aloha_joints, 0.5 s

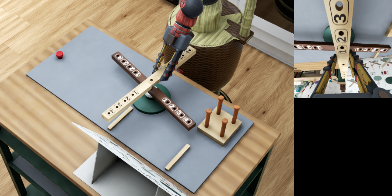R joints -23 -26 41 115 -39 24 60, 501 126 1023, 56 -4 -83, 7 100 0, 35. Torso joints 145. Camera 1472 869 2346, -49 -41 -77, -64 77 0
[-0.409, -0.461, 0.708, 2.011, -0.681, 0.425, 1.044, 0.27, 0.145]

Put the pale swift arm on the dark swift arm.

[-0.460, -0.524, 0.830, 1.999, -0.815, 0.471, 1.317, 0.19, 0.146]
